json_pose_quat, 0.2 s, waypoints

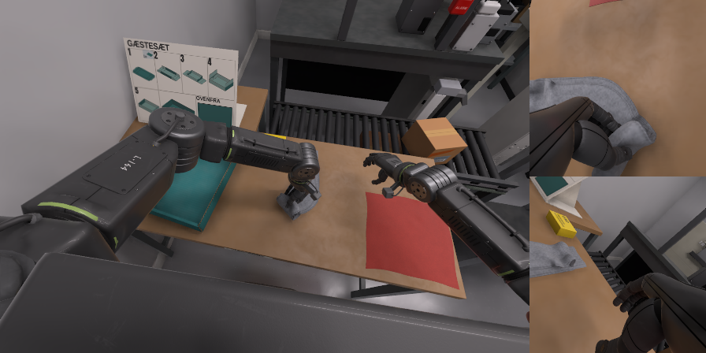R 528 -267 892, 19 7 -98, 91 36 20, 47, tips 13 10 104, 18 69 105, 3 69 106, -11 69 102, -23 71 92. L 410 -31 835, -43 42 -80, -56 56 60, 7, tips 13 -29 105, 18 -48 106, 3 -49 105, -11 -43 102, -23 -44 92. Base. Head 8 59. Camera 121 8 1473, 51 8 -86, 14 -99 0
{"right": {"position": [0.528, -0.267, 0.892], "rotation": [0.058, 0.559, 0.822, 0.085], "gripper": 0.047, "thumb": [0.013, 0.010, 0.104], "index": [0.018, 0.069, 0.105], "middle": [0.003, 0.069, 0.106], "ring": [-0.011, 0.069, 0.102], "little": [-0.023, 0.071, 0.092]}, "left": {"position": [0.410, -0.031, 0.835], "rotation": [0.124, 0.364, -0.875, -0.294], "gripper": 0.007, "thumb": [0.013, -0.029, 0.105], "index": [0.018, -0.048, 0.106], "middle": [0.003, -0.049, 0.105], "ring": [-0.011, -0.043, 0.102], "little": [-0.023, -0.044, 0.092]}, "base": [0.000, 0.000, 0.000], "head": [0.145, 1.027]}

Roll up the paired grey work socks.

{"right": {"thumb": [0.013, 0.009, 0.104], "middle": [0.003, 0.068, 0.105], "ring": [-0.010, 0.069, 0.102]}, "left": {"position": [0.414, -0.036, 0.829], "rotation": [0.154, 0.363, -0.845, -0.360], "gripper": 0.000, "thumb": [0.012, -0.033, 0.104], "index": [0.017, -0.046, 0.105], "middle": [0.003, -0.047, 0.105], "ring": [-0.011, -0.042, 0.102]}}
